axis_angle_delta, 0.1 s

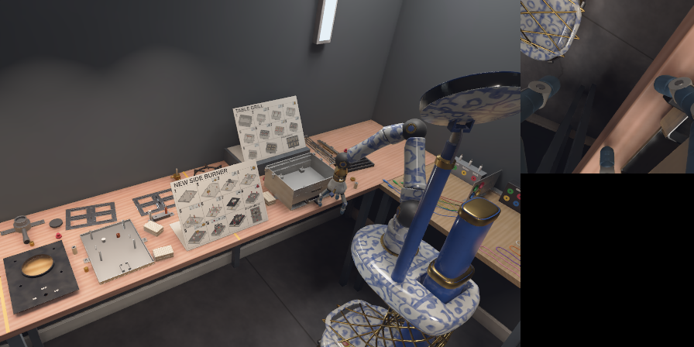R 429 39 21, 0 0 -100, 100 1 0, 109, tips 0 -62 147, 54 31 147, -55 31 147. Base. Camera -580 1236 1202, 66 -49 -57, -55 -83 8

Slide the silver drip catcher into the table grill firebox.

position: 1.2 0.0 0.1; rotation: -0.37 -0.92 0.10 0.3; gripper: 10.9; thumb: 0.0 0.1 0.0; index: 0.0 0.1 0.0; middle: 0.0 0.0 0.0
base: 0.0 0.0 0.0
